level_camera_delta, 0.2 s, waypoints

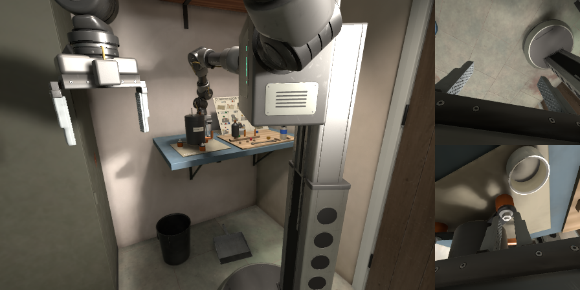R -86 300 1250, 14 89 -43, 96 -1 29, 22. L -191 73 352, 0 100 0, 74 0 68, 110. Base. Camera 356, -1 28 96, 100 3 0

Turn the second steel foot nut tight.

R500500499500480500500 L500500500 B500500500
